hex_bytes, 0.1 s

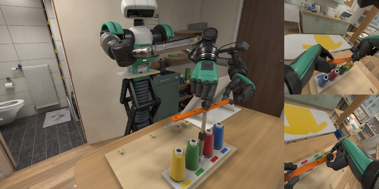R 205 194 405, 0 100 0, -39 0 -92, 20, tips 15 23 124, 15 72 125, 7 44 65, -10 42 58, -22 41 52. L 312 211 457, -75 58 -32, -39 0 92, 4, tips 17 -34 125, 16 -61 126, 7 -45 63, -10 -43 56, -22 -42 51. Base. Camera 464, -2 36 93, 100 5 0

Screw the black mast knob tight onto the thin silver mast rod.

7FD7FA7FE7FB803589C398008008007FF7E98007FA8048138007F98187FF7FA80F800800800800800800FFF800800800800800800800800800800800800800800800800800800
